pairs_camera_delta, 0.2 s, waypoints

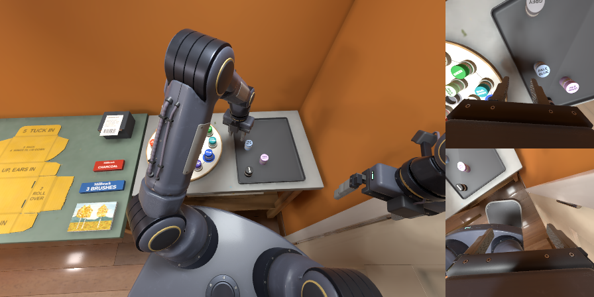R 321 123 413, 0 53 85, 93 32 -20, 110. L 59 -55 788, 0 53 85, 90 37 -23, 44. Base. Head 22 58. Camera 729, 0 -53 -85

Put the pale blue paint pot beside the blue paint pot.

R: position x=+0 y=+0 z=+0 rotation rx=+0.1 ry=+0.0 rz=+0.0 | L: position x=+41 y=+8 z=+1 rotation rx=+0.0 ry=+1.4 rz=+1.5 | base forward=+0 left=+0 turn_left=+0.0 | head pan=-0.1 tilt=+0.0
